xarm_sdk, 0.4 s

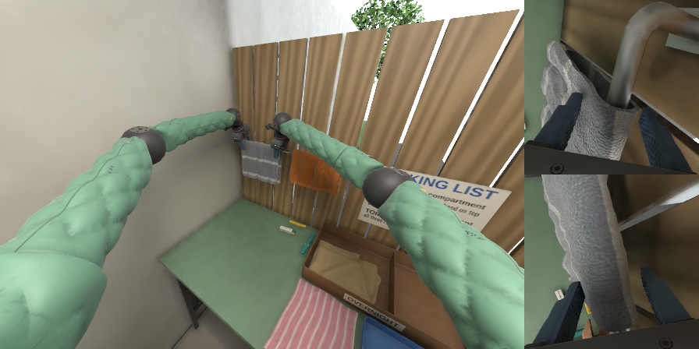R 1079 166 483, 46 12 -88, 86 -31 41, 60. L 1155 381 489, 47 -17 -86, 81 -29 50, 60. Base. Camera 160 28 824, 86 22 -46, 25 -97 0
right.set_servo_cartesian([1078.8, 166.2, 483.3, 155.2, -14.2, 76.6])
right.set_gripper_position(461)
left.set_servo_cartesian([1155.4, 381.3, 489.0, 149.8, 0.1, 70.0])
left.set_gripper_position(463)
base.move(0.0, 0.0, 0.0)

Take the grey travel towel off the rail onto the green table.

right.set_servo_cartesian([1075.7, 167.5, 481.5, 155.1, -13.8, 76.1])
right.set_gripper_position(438)
left.set_servo_cartesian([1153.2, 381.4, 486.4, 149.9, 0.2, 70.0])
left.set_gripper_position(440)
